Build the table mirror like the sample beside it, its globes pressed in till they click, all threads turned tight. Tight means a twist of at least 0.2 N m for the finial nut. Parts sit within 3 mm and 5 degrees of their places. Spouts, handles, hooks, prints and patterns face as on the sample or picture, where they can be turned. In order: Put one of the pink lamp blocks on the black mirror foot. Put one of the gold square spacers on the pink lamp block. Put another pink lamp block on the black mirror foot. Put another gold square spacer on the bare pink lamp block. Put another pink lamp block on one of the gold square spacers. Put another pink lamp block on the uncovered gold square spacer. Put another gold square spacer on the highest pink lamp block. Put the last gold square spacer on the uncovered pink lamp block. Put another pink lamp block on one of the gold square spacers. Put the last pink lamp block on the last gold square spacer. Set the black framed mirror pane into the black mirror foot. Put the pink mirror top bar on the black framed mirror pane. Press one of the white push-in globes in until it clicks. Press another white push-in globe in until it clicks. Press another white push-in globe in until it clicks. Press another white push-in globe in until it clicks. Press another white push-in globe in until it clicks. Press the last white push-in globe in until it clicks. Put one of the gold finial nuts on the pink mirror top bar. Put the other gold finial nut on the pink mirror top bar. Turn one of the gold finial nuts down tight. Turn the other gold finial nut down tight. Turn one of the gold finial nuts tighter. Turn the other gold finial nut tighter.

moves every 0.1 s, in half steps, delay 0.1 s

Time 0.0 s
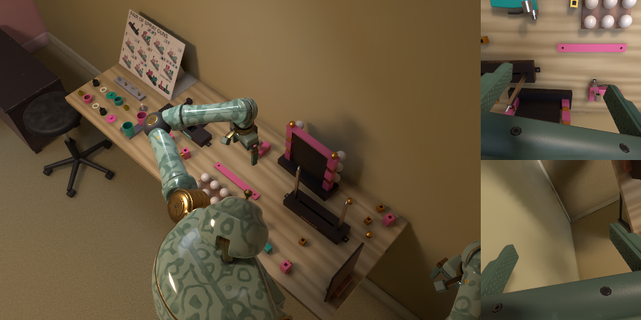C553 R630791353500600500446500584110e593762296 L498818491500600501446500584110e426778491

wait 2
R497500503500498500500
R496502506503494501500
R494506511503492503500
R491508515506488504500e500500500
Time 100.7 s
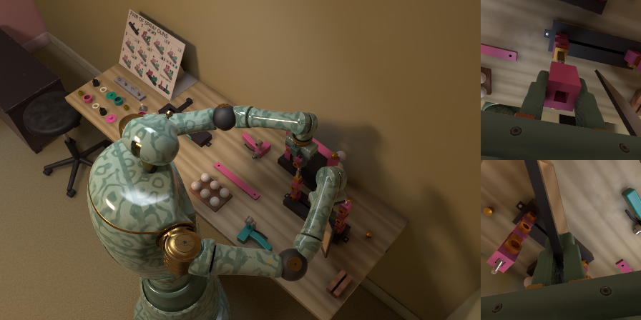C553 R564844444501600501403501474007e530807381 L547838493502600499573498431030e480799517

hold
hold
L497504499500500500507
L497510499
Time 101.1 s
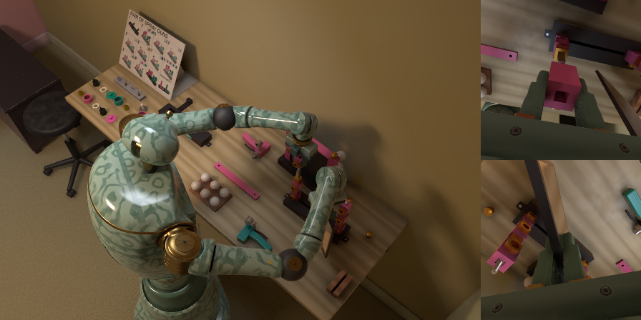C553 R564844444501600501403501474007e530807381 L547838493501600499573498431030e480799518

L497520499
L499526498
L499532498
L499538498
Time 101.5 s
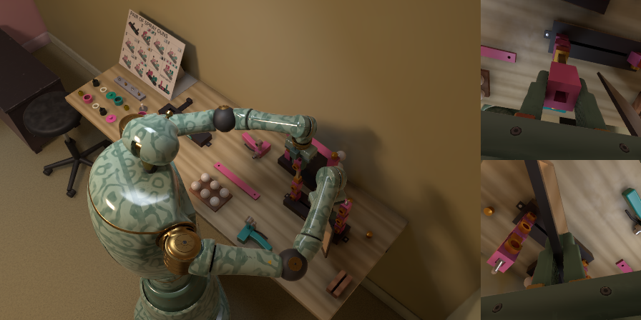C553 R564844444501600501403501474007e530807381 L547843493501600499573499431030e479802518

L497542499
L497548499
L498546501
L500542500
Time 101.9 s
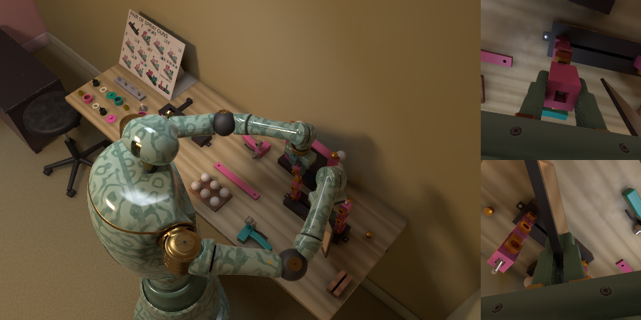C553 R564844444501600501403501474007e530807381 L547852493501600499573499431030e478807517

L499532498
L497520499
L497508499
L498502501
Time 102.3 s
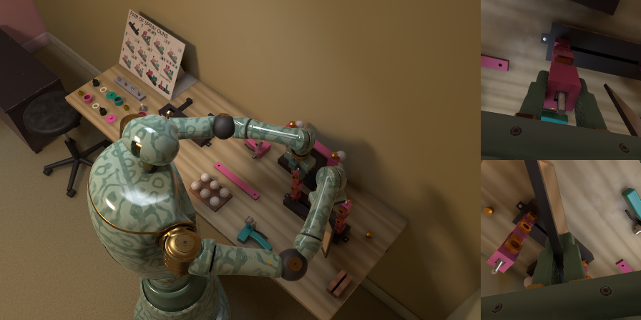C553 R564844444501600501403501474007e530807381 L547858493502600499573498431030e478811517

hold
hold
L498502501500500500516
hold
hold
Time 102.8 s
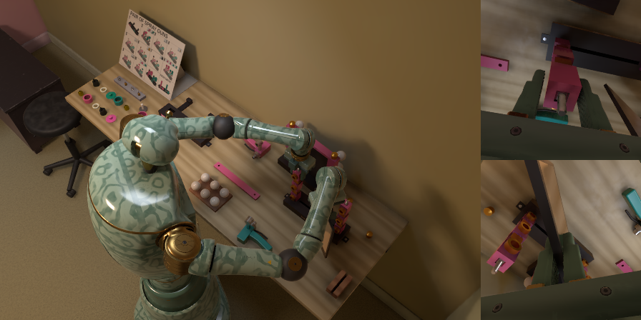C553 R564844444501600501403501474007e530807381 L547859493501600499573498431046e478811517

hold
L499488498
L499472498
R497498507500494500500 L497456499
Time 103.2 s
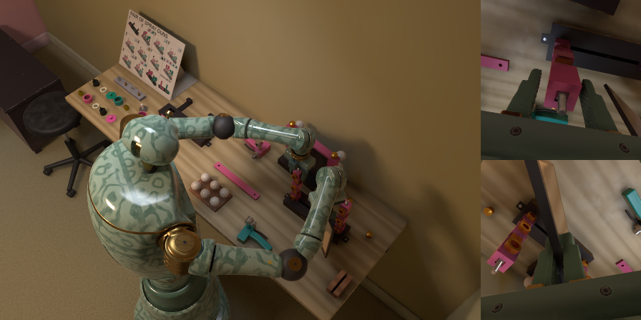C553 R564844444501600501403501474007e530807381 L547857493501600499573498431046e478811517

R492500517498486501500 L494442499500498500500
R487502532497478499500 L488434496498492501500
R483504544499472498500 L475434494496486505500
R482504550500466500500 L458444498493478507500
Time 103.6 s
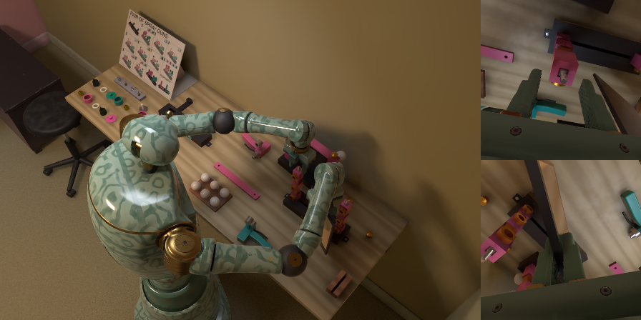C553 R563845449501600500407501463007e530807385 L545846492501600498575498434046e478806519

R481504552500464500500 L442458502490470506500
R484506553500464500500 L427476508488466508500
R485508555500464500500 L420494515487466509500
R494510554500468500500 L417510519487466509500
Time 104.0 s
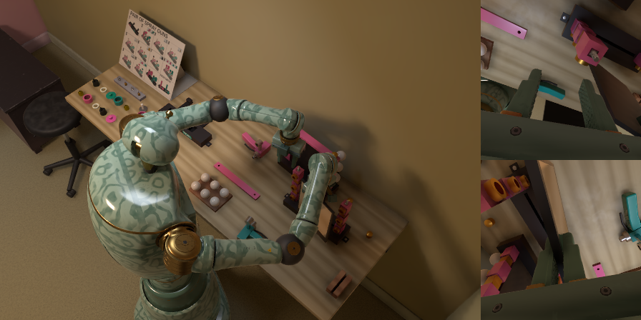C553 R559847460500600500420500440007e529809394 L533838493498600491587498452046e474802530

R506510551502474499500 L419522521487464509500
R518512548502482499500 L422530523487464509503
R529514546500490500500 L426534526485464507500
R533512541 L429538526484466505500
